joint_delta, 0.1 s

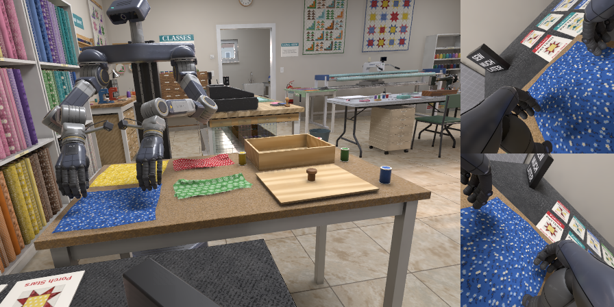R joints 19 59 -59 58 34 -60 22, 684 -121 53, 1 0 -100, 99 15 1, 52, tips 15 13 124, 21 80 125, 4 81 125, -13 81 122, -28 84 109. L joints 11 60 -58 54 31 -61 28, 684 67 54, 0 0 -100, -99 15 0, 53, tips 15 -13 124, 21 -80 125, 4 -81 125, -12 -81 121, -27 -84 109. Torso joints 563. Base. Camera 1497 207 360, -95 14 -28, 16 99 -5

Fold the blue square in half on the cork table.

R484504504453494528501499t500500500i500500500m500500500r500500500 L475504506449493529511499t500500500i500500500m500500500r500500500l500500500 B500500500
